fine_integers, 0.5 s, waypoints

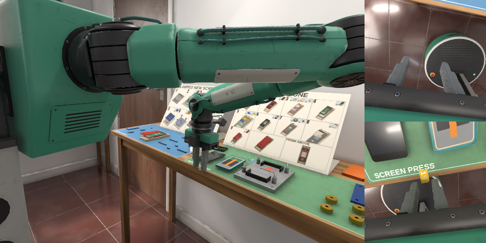R 371 -262 18, -1 0 -100, -18 -98 0, 24. L 383 280 87, -1 0 -100, -18 -98 0, 56. Base. Camera -192 -579 305, 80 56 -21, 58 -82 3
37098,-26173,1796,31257,-2872,-129,2370,38306,28014,8738,31267,-2876,-111,5605,0,0,0

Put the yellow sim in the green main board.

37003,-26183,1098,31260,-2881,-119,2370,38325,28028,8722,31290,-2884,-163,5605,-10,-10,-1
